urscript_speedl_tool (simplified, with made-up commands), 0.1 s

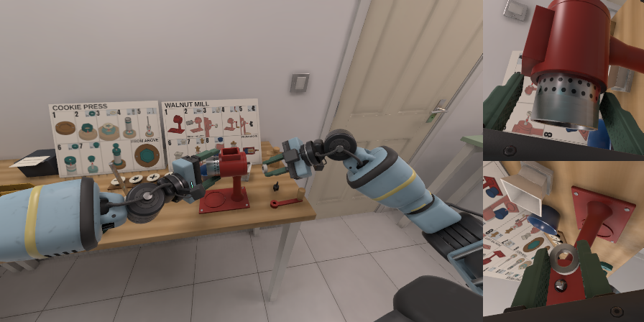R 86 308 422, -76 58 29, 13 58 -80, 29. L -80 281 399, 59 9 80, 0 99 -12, 79. Base. Camera 434, 0 55 83, 100 0 0

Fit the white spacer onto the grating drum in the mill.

right: speedl(in_tool([0.000, 0.000, 0.000, 0.00, 0.00, 0.00]), a=5)
right: rq_move(255)
left: speedl(in_tool([-0.007, 0.001, -0.005, 0.00, 0.00, 0.00]), a=5)
left: rq_move(87)
set_base([0.000, 0.000, 0.00])
